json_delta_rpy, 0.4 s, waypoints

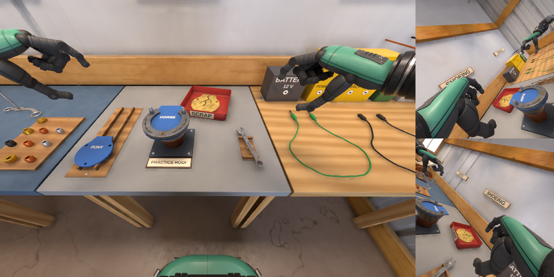R 476 -191 213, 45 38 -81, 63 50 59, 44, tips 15 7 120, 15 87 121, 6 44 74, -10 40 66, -22 39 60. L 485 289 237, 41 -50 -76, -49 59 -65, 44, tips 15 -7 120, 15 -87 121, 6 -44 74, -10 -40 66, -22 -39 59. Base. Head 0 34. Camera 183 0 371, 68 0 -73, 0 -100 0

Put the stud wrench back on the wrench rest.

{"done": true}
